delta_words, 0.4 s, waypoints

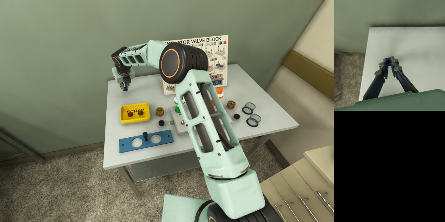R -250 550 678, -24 88 41, 86 0 51, 11. Base. Camera 610, 0 75 66, 100 0 0

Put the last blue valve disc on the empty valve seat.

R right 90 up 30 near 137 tipnear 1 ccw 2 tipright 1 close 3 B500500500
